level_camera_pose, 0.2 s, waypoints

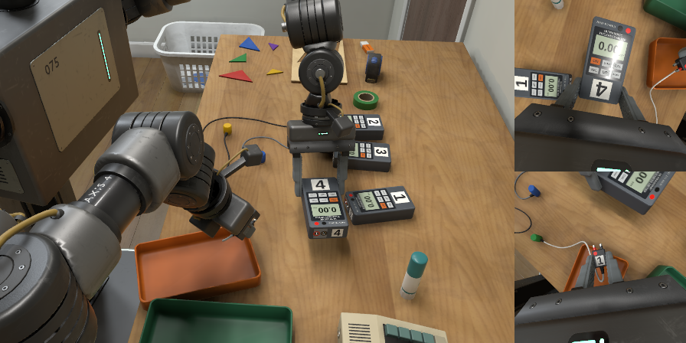R -28 592 538, 32 88 36, 76 0 -66, 21. L 110 594 631, 2 93 -37, -100 0 -6, 65. Camera 686, 0 66 75, 100 0 0
R493648385532588536576500434021 L527649408502593463400500494065

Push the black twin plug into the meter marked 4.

R493648385532588536576500434000 L526648409496593463401500511055
